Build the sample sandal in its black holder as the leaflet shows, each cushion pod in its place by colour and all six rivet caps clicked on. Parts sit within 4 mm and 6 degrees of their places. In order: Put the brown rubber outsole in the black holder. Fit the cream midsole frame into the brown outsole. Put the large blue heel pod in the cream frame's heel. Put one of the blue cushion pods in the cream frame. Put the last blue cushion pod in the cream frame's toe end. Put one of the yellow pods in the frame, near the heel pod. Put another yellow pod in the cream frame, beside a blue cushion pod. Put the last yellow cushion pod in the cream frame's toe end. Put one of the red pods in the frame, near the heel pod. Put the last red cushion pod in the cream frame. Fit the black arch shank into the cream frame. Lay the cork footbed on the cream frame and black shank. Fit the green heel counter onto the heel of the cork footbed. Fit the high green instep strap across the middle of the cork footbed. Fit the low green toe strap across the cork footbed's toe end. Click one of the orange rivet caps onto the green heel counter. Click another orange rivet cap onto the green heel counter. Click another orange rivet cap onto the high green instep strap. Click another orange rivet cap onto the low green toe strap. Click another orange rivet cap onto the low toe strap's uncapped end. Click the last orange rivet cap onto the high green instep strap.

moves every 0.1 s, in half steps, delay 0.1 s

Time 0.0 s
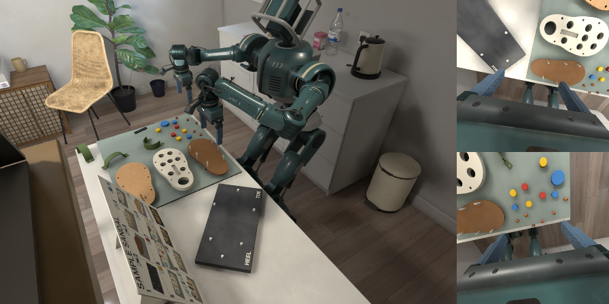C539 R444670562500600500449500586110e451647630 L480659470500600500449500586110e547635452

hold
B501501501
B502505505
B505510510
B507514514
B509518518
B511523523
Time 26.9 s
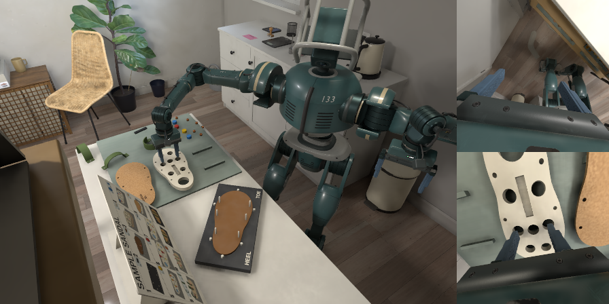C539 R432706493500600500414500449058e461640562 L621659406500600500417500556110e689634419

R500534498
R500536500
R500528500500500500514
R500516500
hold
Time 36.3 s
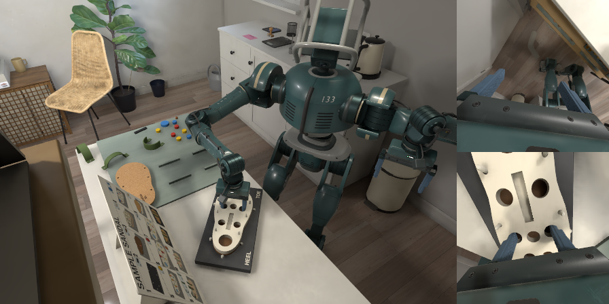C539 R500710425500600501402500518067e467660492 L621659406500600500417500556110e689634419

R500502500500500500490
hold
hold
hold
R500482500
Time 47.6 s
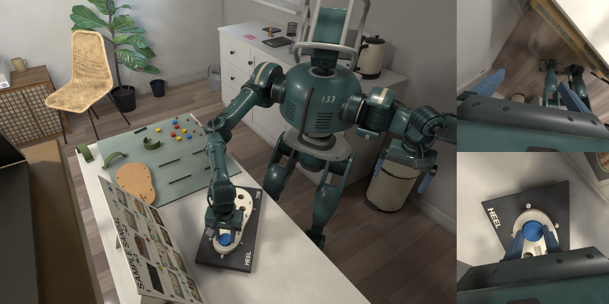C539 R493707391500600500402500518038e487652466 L621659406500600500417500556110e689634419

R500504500
R500502500500500500511
hold
R500500500
hold
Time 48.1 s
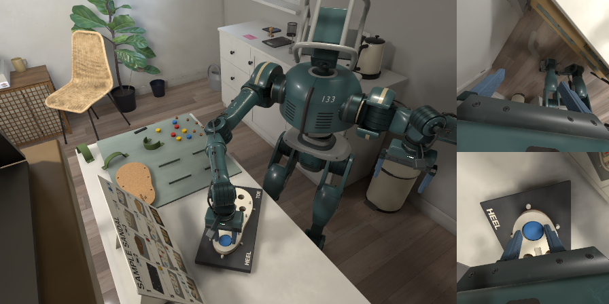C539 R493707391500600500402500518049e487652466 L621659406500600500417500556110e689634419

R500500500
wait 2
R500486500
R499472504
R495464517
R489464537
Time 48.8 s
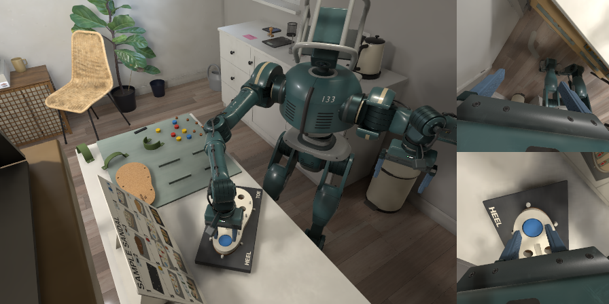C539 R493702394500600500402500518049e485651467 L621659406500600500417500556110e689634419

R478470563e435492555
R472478586500500500487e426500572
R470484598e430510583
R471488604e437510590
R469492604e444506594
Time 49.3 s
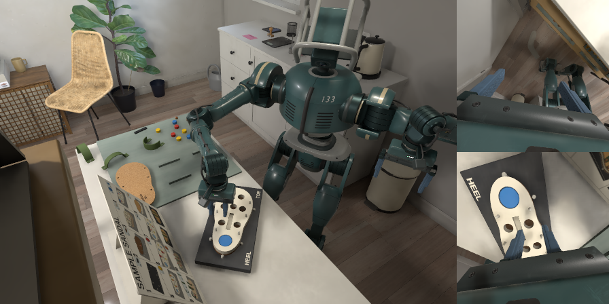C539 R486696415500600499402500518036e466652488 L621659406500600500417500556110e689634419

R469494604e452500595
R469498606
R469498604
R469500604502498500500
R469502604
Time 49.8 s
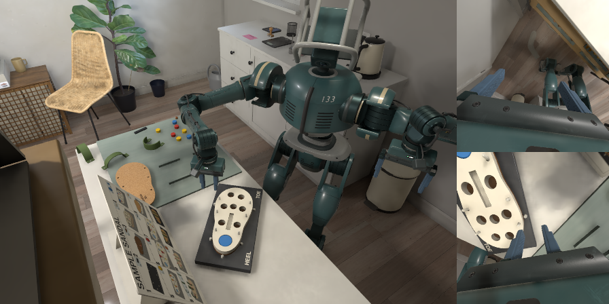C539 R476695447499600499402499517036e456651516 L621659406500600500417500556110e689634419

R469502604
R469502604
R467504604
R467504604
R469506604
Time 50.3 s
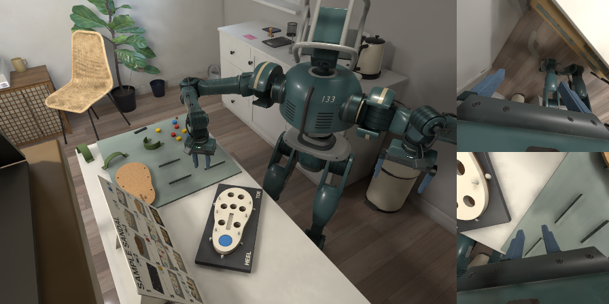C539 R467696476500600499402500517036e456645547 L621659406500600500417500556110e689634419

R469506602
R469506602
R469508602
R469510604502498500500
R469510604e565452579
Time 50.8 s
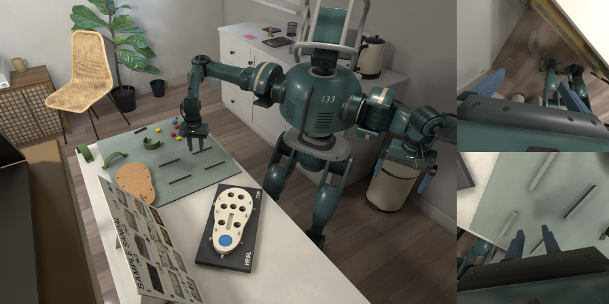C539 R459698504500600500401500517036e470631575 L621659406500600500417500556110e689634419

R469510602
R469512602
R469516604
R470518600
R471522594
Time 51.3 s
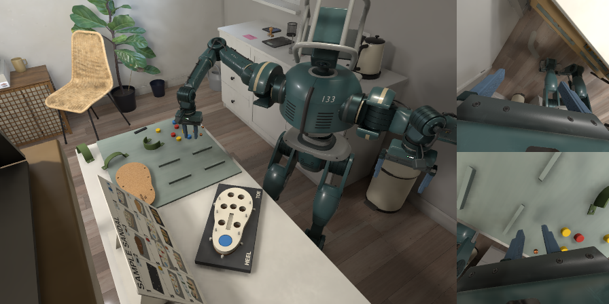C539 R451702530500600500401500517036e487620590 L621659406500600500417500556110e689634419

R475526585e537490521
R481526562500498500500
R487524538
R495516517
hold
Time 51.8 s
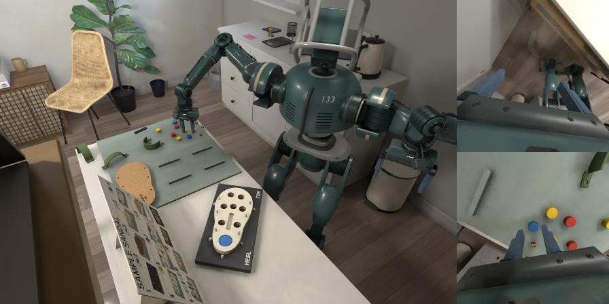C539 R446708544500600500401500516036e493619593 L621659406500600500417500556110e689634419

hold
hold
R500514500
R502528500
R500530500
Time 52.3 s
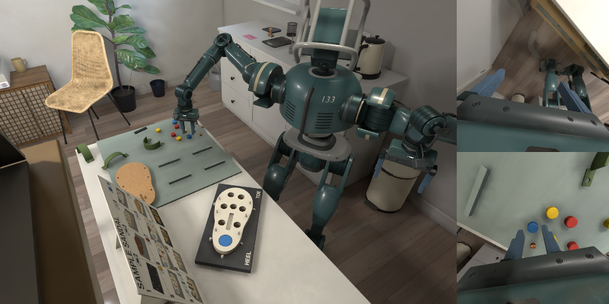C539 R447711544500600500401500516036e491619592 L621659406500600500417500556110e689634419

R500522500
R500512500
R500504500
hold
R500500500500500500482
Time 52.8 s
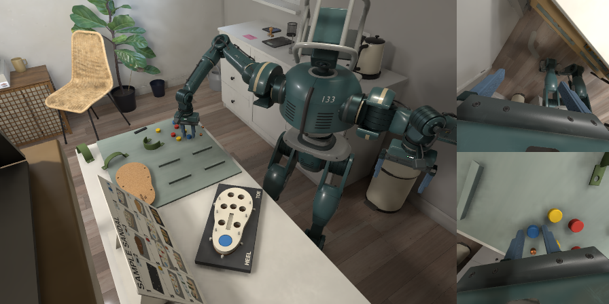C539 R447714544500600500401500516036e490620592 L621659406500600500417500556110e689634419

hold
hold
hold
hold
hold
R500490500
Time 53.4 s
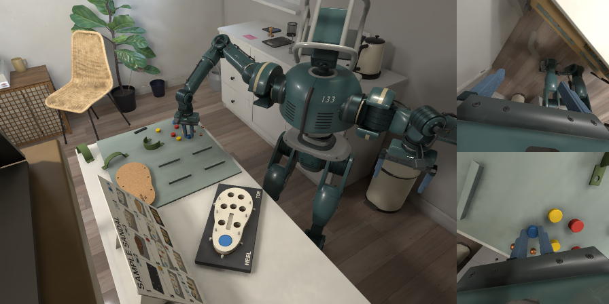C539 R447714544500600500401500516021e490620592 L621659406500600500417500556110e689634419

R501478496
R505470483
R512464466
R523464439
R531466416
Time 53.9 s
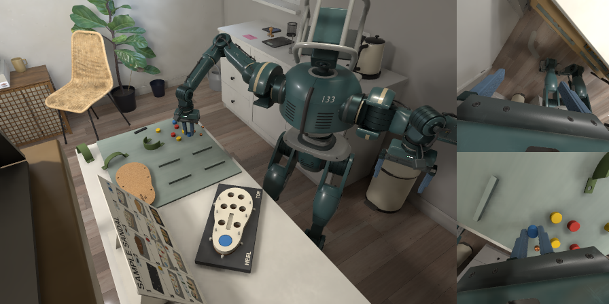C539 R451705534500600500401500516021e490619591 L621659406500600500417500556110e689634419

R536472405e458524476
R538476401500502498500e447534468
R539478399e439540456
R539482397
R539484397
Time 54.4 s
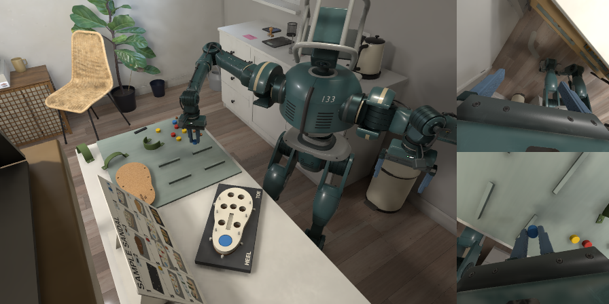C539 R460699509500600501401500517021e475628581 L621659406500600500417500556110e689634419

R539486397
R539488397
R537488397498502500500
R537490397
R539492397
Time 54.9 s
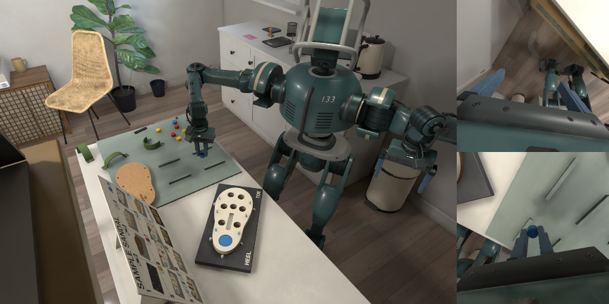C539 R471696481500600500402500518021e459643555 L621659406500600500417500556110e689634419

R539494397e473538381
R539496397e483528379
R539498397e493522383
R539500397
R539504397500502500500
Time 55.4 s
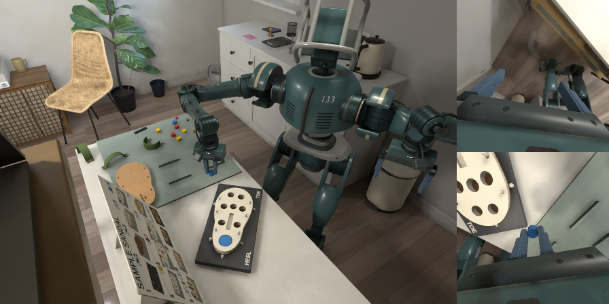C539 R483695450500600501402500518021e455651522 L621659406500600500417500556110e689634419

R539508397
R536516405
R531522416
R523528441
R512530466
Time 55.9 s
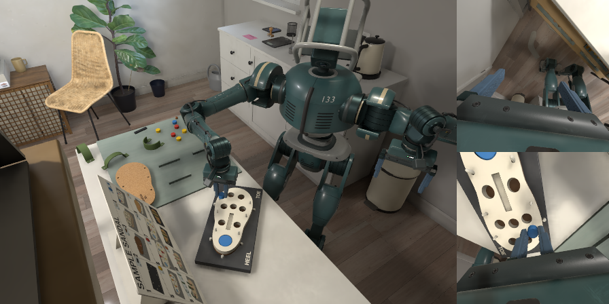C539 R491700429500600501402500519021e462655497 L621659406500600500417500556110e689634419

R505520485
R501508496
hold
hold
hold
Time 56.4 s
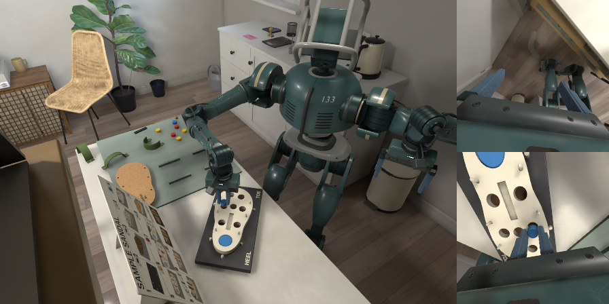C539 R492702427500600500402500519021e463656496 L621659406500600500417500556110e689634419

R500504500
R500506502
R500508502
R500510500
R500510500
R500508500
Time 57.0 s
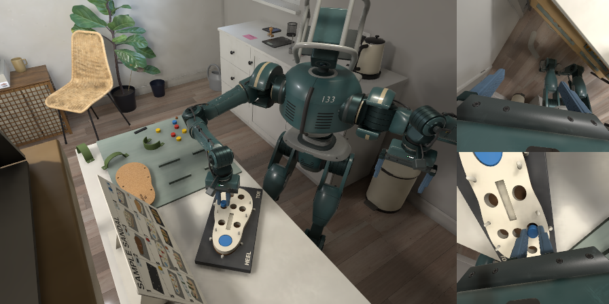C539 R492705427500600500402500519021e463657496 L621659406500600500417500556110e689634419

R500508500
R500510500
R500510500
R500510500
R500510502
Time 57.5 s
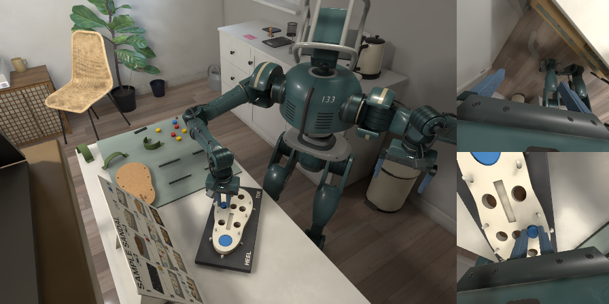C539 R492706427500600500402500519022e464658496 L621659406500600500417500556110e689634419

R502506502500500500510
R502502502500500500508
hold
hold
hold
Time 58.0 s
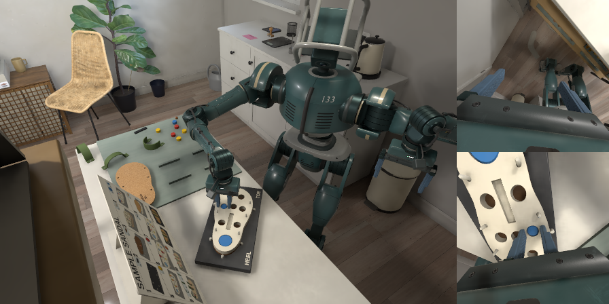C539 R492707427500600500402500519029e464658497 L621659406500600500417500556110e689634419

hold
R500486500
R500470502
R493464515
R484466534
R473472558
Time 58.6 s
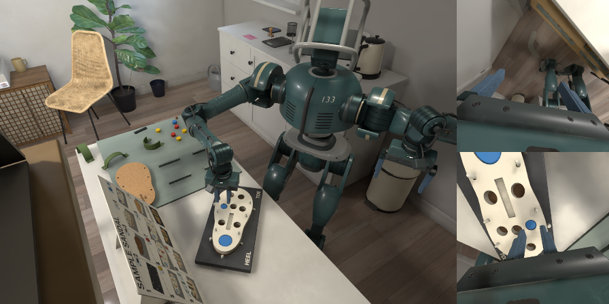C539 R489700432500600500402500518029e461656500 L621659406500600500417500556110e689634419

R465478579500500500507e469478580
R460484588e473482593
R457486592e480486598
R458492596e487484603
R458494596e493474608
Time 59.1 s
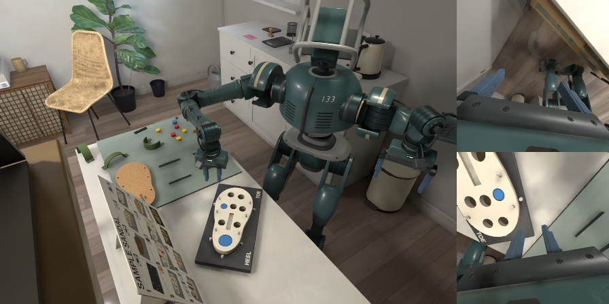C539 R479696455500600499402500518036e455651526 L621659406500600500417500556110e689634419

R459496594
R459498594
R457498594502498500500
R457500594
R459500594
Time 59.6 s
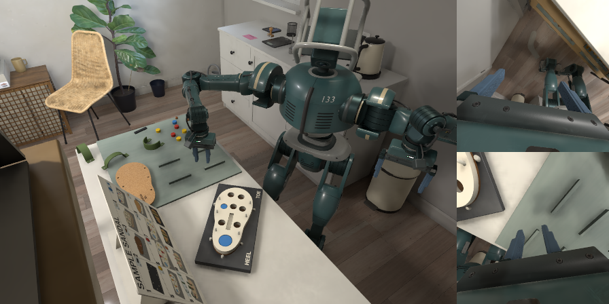C539 R467695481500600500402500518036e459642556 L621659406500600500417500556110e689634419

R459502594
R456502596
R458502596
R459504594
R457504594
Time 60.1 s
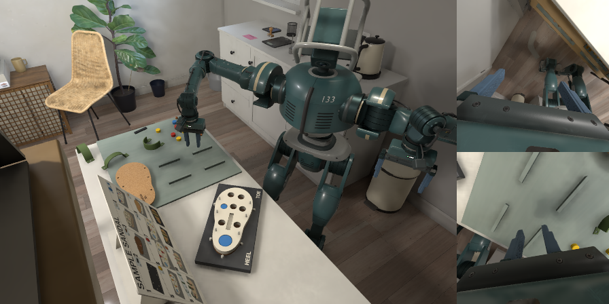C539 R456696507500600500402500517036e473629579 L621659406500600500417500556110e689634419

R457506594
R459506594500498500500e553474542
R459506594e550484538
R459508594
R456510596
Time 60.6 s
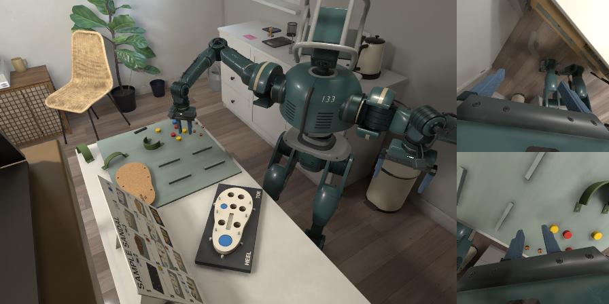C539 R443698536500600499401501517036e488622591 L621659406500600500417500556110e689634419

R457510594
R459512594
R459514594
R459516594
R459518592
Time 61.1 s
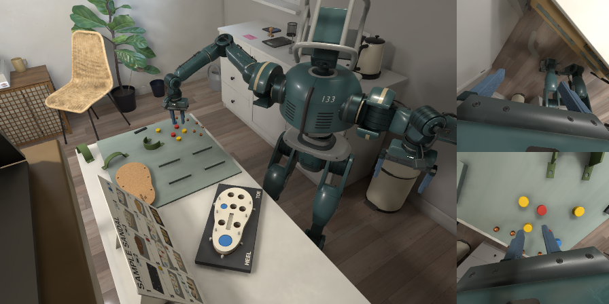C539 R431702562501600500401501517036e493620594 L621659406500600500417500556110e689634419

R462520585
R466524575
R476526555
R484524534
R493514515
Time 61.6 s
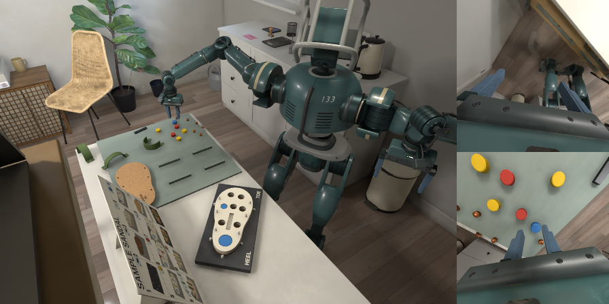C539 R424708577500600500401500517036e491623593 L621659406500600500417500556110e689634419

hold
R500500500
hold
R500504500
R500514500
R500526498
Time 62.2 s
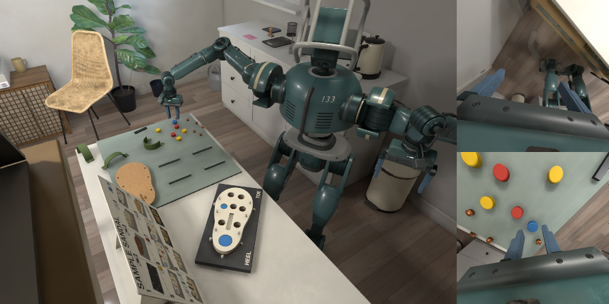C539 R424710578500600500401500517036e490624593 L621659406500600500417500556110e689634419

R498526498e494514499
R500522500
R500512500
hold
hold
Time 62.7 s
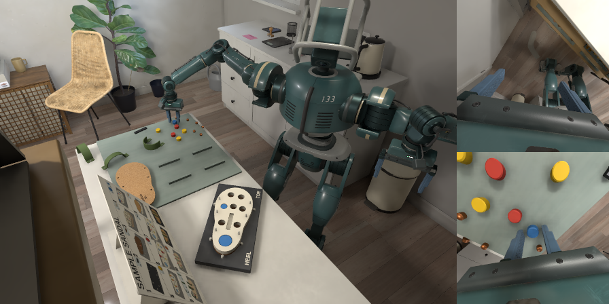C539 R424714577500600500401500517036e489626593 L621659406500600500417500556110e689634419

R500500500500498500482
hold
hold
hold
hold
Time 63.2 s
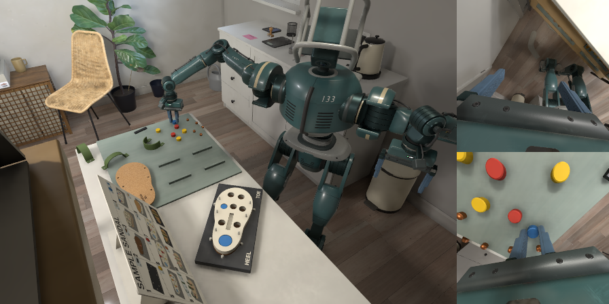C539 R424714577500600500401500516022e489626593 L621659406500600500417500556110e689634419

hold
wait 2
R500486500
R502470498
R507462485
R515462464
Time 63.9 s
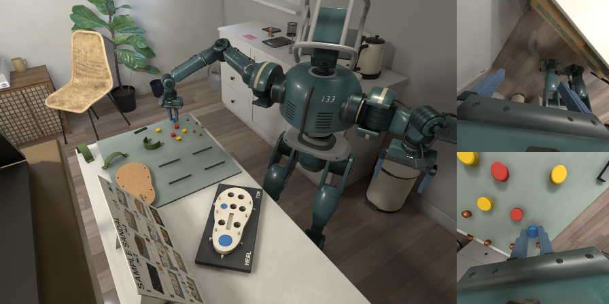C539 R424709576500600500401500516021e491624593 L621659406500600500417500556110e689634419

R526466438
R535470417
R541474406500502500500
R544480404
R546484403
